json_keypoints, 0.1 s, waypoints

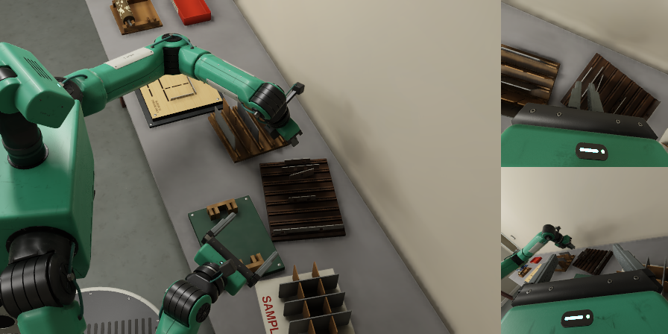R 491 -154 291, 68 72 -10, 66 -67 -33, 110. L 661 277 126, 37 19 -91, 44 -90 -1, 13. Base. Camera 380 -934 1399, 9 66 -75, 99 -13 1
{"right": {"points": [409.1, -240.5, 302.5, 448.2, -110.1, 311.8, 534.4, -197.7, 269.4]}, "left": {"points": [616.4, 253.6, 235.1, 668.7, 262.2, 126.2, 654.0, 291.7, 126.5]}, "base": [0.0, 0.0, 0.000]}

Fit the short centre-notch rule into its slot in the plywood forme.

{"right": {"points": [409.2, -240.6, 302.1, 448.2, -110.2, 311.6, 534.5, -197.6, 269.2]}, "left": {"points": [638.1, 221.4, 196.9, 691.9, 219.0, 88.3, 683.3, 250.8, 88.4]}, "base": [-0.3, 0.5, 0.000]}
